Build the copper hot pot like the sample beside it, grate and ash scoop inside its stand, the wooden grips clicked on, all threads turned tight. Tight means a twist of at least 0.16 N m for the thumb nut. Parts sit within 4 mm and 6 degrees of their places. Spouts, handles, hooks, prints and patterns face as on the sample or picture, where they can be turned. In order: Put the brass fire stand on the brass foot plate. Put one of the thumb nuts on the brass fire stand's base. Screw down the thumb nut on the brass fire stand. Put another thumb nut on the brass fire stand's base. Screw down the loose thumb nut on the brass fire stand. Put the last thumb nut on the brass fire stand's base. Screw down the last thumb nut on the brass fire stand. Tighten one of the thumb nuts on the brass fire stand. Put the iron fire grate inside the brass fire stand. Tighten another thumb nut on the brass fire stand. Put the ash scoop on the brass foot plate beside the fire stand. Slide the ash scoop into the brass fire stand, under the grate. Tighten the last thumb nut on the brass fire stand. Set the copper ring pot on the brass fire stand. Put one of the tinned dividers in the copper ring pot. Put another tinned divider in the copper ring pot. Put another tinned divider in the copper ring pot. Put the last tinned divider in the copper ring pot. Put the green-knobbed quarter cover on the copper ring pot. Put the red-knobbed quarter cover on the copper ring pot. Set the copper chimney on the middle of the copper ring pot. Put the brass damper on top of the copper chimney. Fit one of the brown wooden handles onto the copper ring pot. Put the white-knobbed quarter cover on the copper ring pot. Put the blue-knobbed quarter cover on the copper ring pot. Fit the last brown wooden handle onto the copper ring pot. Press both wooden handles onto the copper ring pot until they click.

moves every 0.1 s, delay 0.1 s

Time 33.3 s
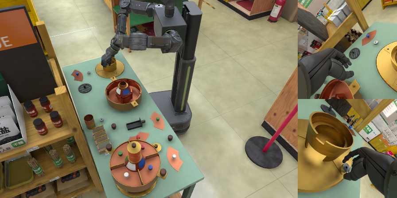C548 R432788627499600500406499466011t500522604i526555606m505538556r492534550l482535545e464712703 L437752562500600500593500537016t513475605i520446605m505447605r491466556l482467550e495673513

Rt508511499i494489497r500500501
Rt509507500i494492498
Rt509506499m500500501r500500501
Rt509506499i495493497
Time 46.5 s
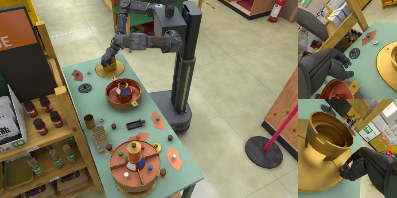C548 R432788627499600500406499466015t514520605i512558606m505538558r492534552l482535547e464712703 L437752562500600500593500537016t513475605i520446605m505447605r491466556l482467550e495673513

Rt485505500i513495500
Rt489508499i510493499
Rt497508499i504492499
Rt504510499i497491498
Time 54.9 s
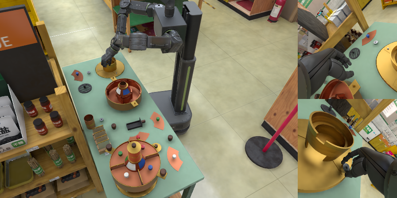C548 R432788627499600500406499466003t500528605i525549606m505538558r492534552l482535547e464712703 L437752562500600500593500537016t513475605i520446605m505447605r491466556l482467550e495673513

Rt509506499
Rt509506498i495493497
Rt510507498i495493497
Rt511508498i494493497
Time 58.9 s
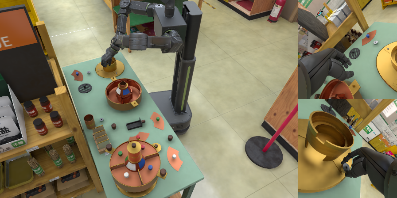C548 R432788627499600500406499466002t500528604i524549606m505538558r492534552l482535547e464712703 L437752562500600500593500537016t513475605i520446605m505447605r491466556l482467550e495673513

Rt510506499i495494497
Rt511507498i495493497
Rt511508498i495493497
Rt511509497i495492497
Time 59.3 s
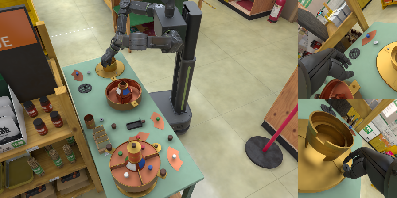C548 R432788627499600500406499466007t504525604i520552606m505538558r492534552l482535547e464712703 L437752562500600500593500537016t513475605i520446605m505447605r491466556l482467550e495673513

Ri495491497
Rt508511497
hold
Rt503498500i499502500
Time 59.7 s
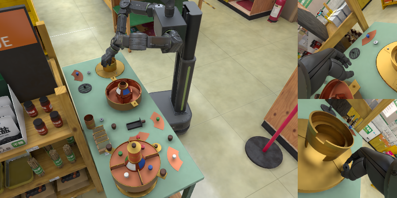C548 R431788627499600500406499466010t512523605i513554606m505538558r492534552l482535547e464712703 L437752562500600500593500537016t513475605i520446605m505447605r491466556l482467550e495673513

Rt502495500i499505500
Rt500496500i500504500
Rt494498500i505502500
Rt487502500i511498500
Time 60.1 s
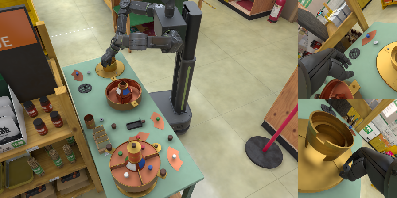C548 R432788627499600500406499466016t514519605i512558606m505538558r492534552l482535547e464712703 L437752562500600500593500537016t513475605i520446605m505447605r491466556l482467550e495673513

Rt486506500i514494500
Rt490507499i509493499
Rt498509499i502492499
Rt506510499i496490498
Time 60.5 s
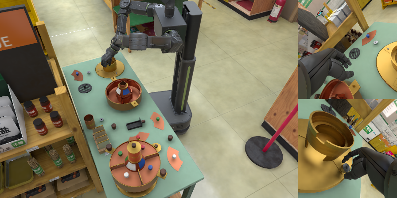C548 R432788627499600500406499466010t499523605i526553606m505538558r492534552l482535547e464712703 L437752562500600500593500537016t513475605i520446605m505447605r491466556l482467550e495673513

Rt509511499i494489498
Rt509507500i495493498
hold
Rt509506499i495494497
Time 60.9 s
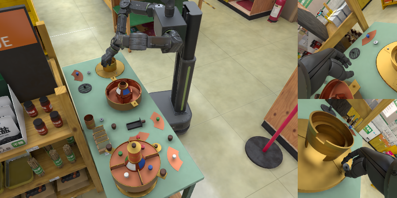C548 R432788627499600500406499466003t501528604i524549606m505538558r492534552l482535547e464712703 L437752562500600500593500537016t513475605i520446605m505447605r491466556l482467550e495673513

Rt510507498i494493497
Rt511507498i494493497
Rt511508497i494492497
Rt510510497i495491497
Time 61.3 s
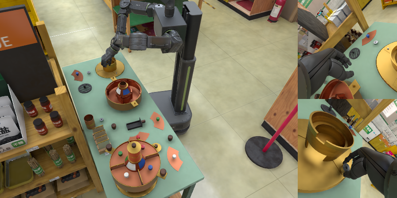C548 R432788627499600500406499466008t505525605i519552606m505538558r492534552l482535547e464712703 L437752562500600500593500537016t513475605i520446605m505447605r491466556l482467550e495673513

Rt509511497
Rt508511497
Rt504500500i499501500
Rt503497500i499504500
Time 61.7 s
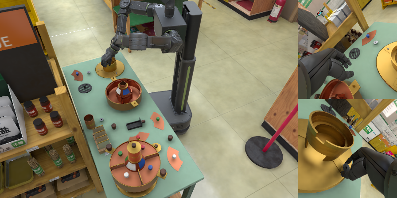C548 R431788627499600500406499466011t512523605i513555606m505538558r492534552l482535547e464712703 L437752562500600500593500537016t513475605i520446605m505447605r491466556l482467550e495673513

Rt501496499
Rt496497499i502502499
Rt490500500i509499500
Rt486504500i513496500
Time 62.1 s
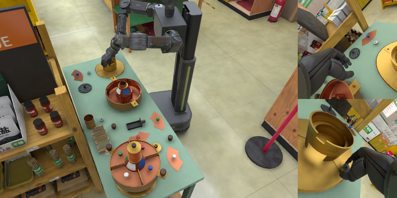C548 R432788627499600500406499466016t513519604i513558606m505538558r492534552l482535547e464712703 L437752562500600500593500537016t513475605i520446605m505447605r491466556l482467550e495673513

Rt487507500i512494500
Rt495508500i505493499
Rt503510499i498491498
Rt508511499i494489497
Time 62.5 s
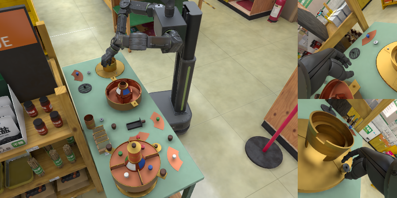C548 R432788627499600500406499466008t498525604i527552606m505538558r492534552l482535547e464712703 L437752562500600500593500537016t513475605i520446605m505447605r491466556l482467550e495673513

Rt509507500i494492498
hold
Rt509507499
Rt510507498i495493497
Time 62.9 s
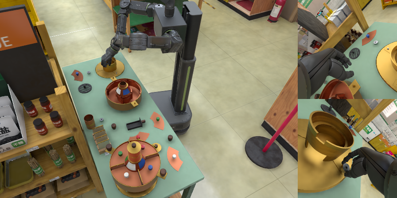C548 R432788627499600500406499466005t501526605i523550606m505538558r492534552l482535547e464712703 L437752562500600500593500537016t513475605i520446605m505447605r491466556l482467550e495673513

Rt510507498i494493497
Rt511508498i494492497
Rt511509497i495491497
Rt510511497i495490497
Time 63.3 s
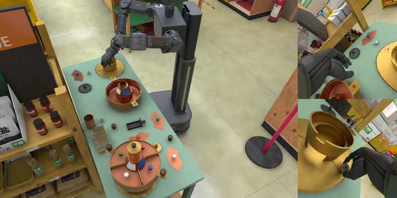C548 R431788627499600500406499466009t506524605i519553606m505538558r492534552l482535547e464712703 L437752562500600500593500537016t513475605i520446605m505447605r491466556l482467550e495673513

Rt509511497
Rt504501499i498500499
Rt501498499i499502499
Rt501497500i500504500
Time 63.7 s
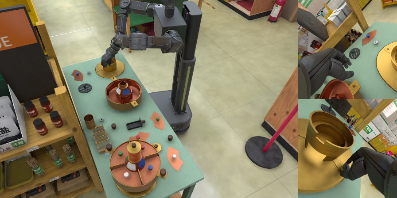C548 R432788627499600500406499466012t514522605i512555606m505538558r492534552l482535547e464712703 L437752562500600500593500537016t513475605i520446605m505447605r491466556l482467550e495673513

Rt498497500i501503500
Rt492499500i506501500
Rt487503500i512497500
Rt486507500i513494500
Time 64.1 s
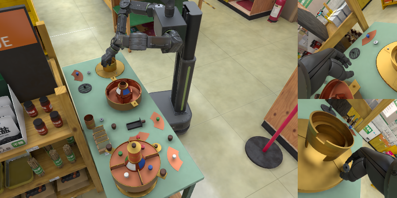C548 R432788627499600500406499466017t511519604i514559606m505538558r492534552l482535547e464712703 L437752562500600500593500537016t513475605i520446605m505447605r491466556l482467550e495673513

Rt492508500i508493500
Rt500509499i501491499
Rt506510499i495489498
Rt509510499i494489497
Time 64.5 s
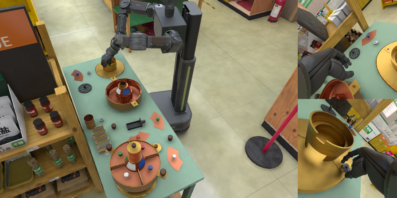C548 R432788627499600500406499466005t499526604i527551606m505538558r492534552l482535547e464712703 L437752562500600500593500537016t513475605i520446605m505447605r491466556l482467550e495673513

Rt509506500i495493498
Rt509506499
Rt510506499i495494497
Rt510507498i494494497
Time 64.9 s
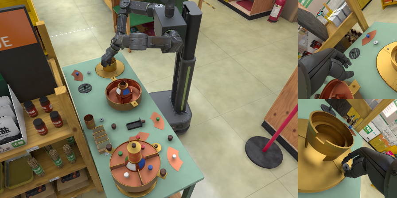C548 R432788627499600500406499466004t501527605i524549606m505538558r492534552l482535547e465712703 L437752562500600500593500537016t513475605i520446605m505447605r491466556l482467550e495673513

Rt511508498i494493497
Rt510509497i494492497
Rt510510497i495491497
hold
